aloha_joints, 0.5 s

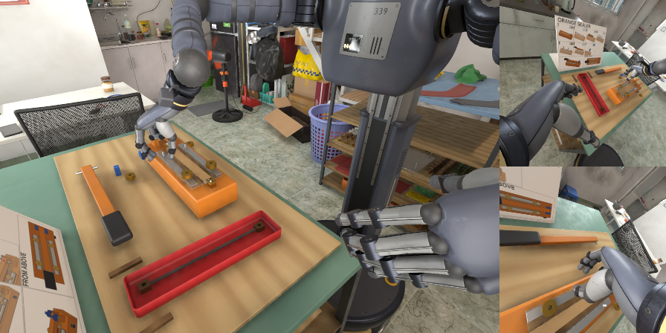R joints 95 32 -112 96 58 -85 116, 592 -200 126, -1 0 -100, 69 -72 -1, 32, tips 14 23 124, 24 70 125, 6 70 125, -10 40 66, -21 39 60. L joints 34 50 -7 86 102 -89 20, 517 297 254, -36 -74 -57, -93 31 18, 96, tips 15 12 123, 21 -106 124, 4 -106 125, -13 -107 122, -28 -104 102. Torso joints 728. Base. Camera 766 371 441, -51 -67 -54, -78 63 -3
[0.598, 0.877, -0.122, 1.509, 1.775, -1.552, 0.351, 1.00, 0.015, 0.012, 0.123, 0.021, -0.106, 0.124, 0.004, -0.106, 0.125, -0.013, -0.107, 0.122, -0.028, -0.104, 0.102, 1.653, 0.564, -1.952, 1.676, 1.007, -1.485, 2.029, 0.33, 0.014, 0.023, 0.124, 0.024, 0.070, 0.125, 0.006, 0.070, 0.125, -0.010, 0.040, 0.066, -0.021, 0.039, 0.060, 0.728, 0.000, 0.000, 0.000]

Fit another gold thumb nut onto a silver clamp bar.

[0.603, 0.877, -0.123, 1.507, 1.776, -1.554, 0.351, 1.00, 0.015, 0.012, 0.123, 0.021, -0.106, 0.124, 0.004, -0.106, 0.125, -0.013, -0.107, 0.122, -0.028, -0.104, 0.102, 1.685, 0.877, -2.054, 1.616, 1.033, -0.745, 1.054, 0.33, 0.015, 0.023, 0.124, 0.024, 0.071, 0.125, 0.007, 0.071, 0.125, -0.010, 0.040, 0.065, -0.021, 0.039, 0.060, 0.728, 0.000, 0.000, 0.000]
